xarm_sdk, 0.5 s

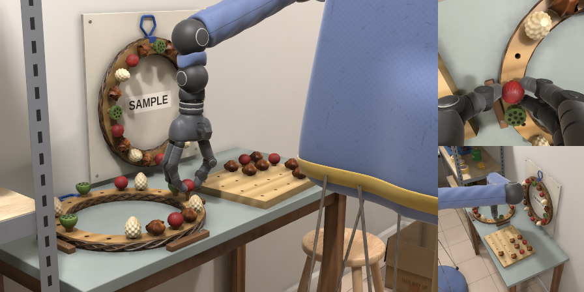R 627 -43 70, 2 3 -100, 31 95 4, 24, tips 0 -23 176, 15 23 178, -15 24 178. Base. Camera -429 1027 546, 65 -72 -25, -75 -67 0
arm.set_servo_cartesian([627.1, -42.8, 69.6, 177.8, 0.6, 162.2])
arm.set_gripper_position(136)
arm.move_thumb(0.0, -23.4, 176.1)
arm.move_index(15.2, 22.7, 177.8)
arm.move_middle(-15.2, 24.1, 177.6)
base.move(0.0, 0.0, 0.0)

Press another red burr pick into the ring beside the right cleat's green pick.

arm.set_servo_cartesian([626.9, -43.0, 59.6, 177.7, 0.7, 162.1])
arm.set_gripper_position(54)
arm.move_thumb(0.0, -19.9, 174.6)
arm.move_index(15.2, 19.2, 176.8)
arm.move_middle(-15.2, 20.6, 176.6)
